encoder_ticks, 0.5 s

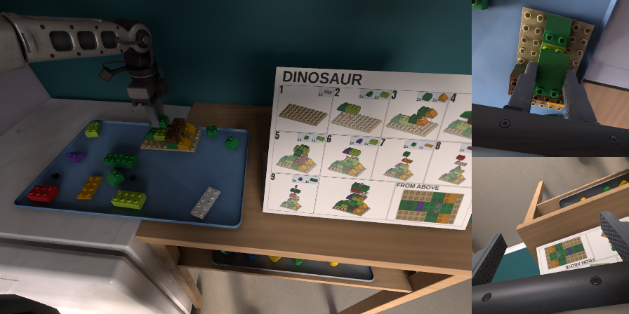R joints 12 125 5 134 -53 79 -142, 267 -302 233, 0 0 -100, 0 100 0, 110. L joints 101 47 -116 68 -76 77 118, 538 356 79, 0 0 -100, 99 17 0, 30. Torso joints 409. Base. Head 15 46. Camera 118 21 433, 67 18 -72, 26 -97 0
2189,3466,2102,3575,1446,2949,435,110,3202,2577,731,2825,1184,2927,3393,30,409,0,0,2048,2217,2570

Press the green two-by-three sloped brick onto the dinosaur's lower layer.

2188,3466,2102,3575,1446,2949,435,110,3195,2577,730,2826,1180,2918,3393,0,409,0,0,2048,2217,2570
